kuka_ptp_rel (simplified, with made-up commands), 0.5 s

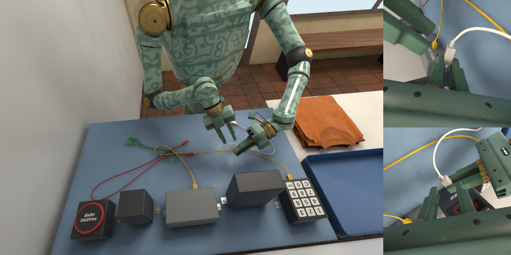R joints 14 16 -27 126 44 -107 97, 449 -120 124, 61 21 -77, 31 83 47, 31. L joints 62 13 -84 66 135 -40 14, 497 -108 90, 2 -89 -45, 17 45 -88, 13. Torso joints 403. Base. Camera 732 -401 709, -54 24 -80, 43 90 -2

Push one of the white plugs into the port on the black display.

R: PTP_REL {A1 -0.01, A2 2.24, A3 -0.74, A4 -0.98, A5 -0.45, A6 4.98, A7 -3.96}
L: PTP_REL {A1 -0.12, A2 -0.05, A3 0.14, A4 -0.15, A5 0.22, A6 -0.28, A7 -0.04}
L: GRIP(0.0)
